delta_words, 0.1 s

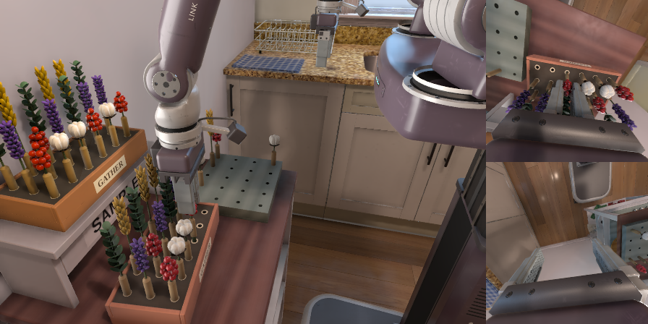R 231 263 970, 0 100 0, -32 0 -95, 94. L -98 368 449, 1 100 0, -13 0 -99, 19. Base. Camera 511, 0 54 84, 100 1 0

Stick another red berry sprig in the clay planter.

R right 0 tipaway 0 L right 1 down 9 close 2 B500500500
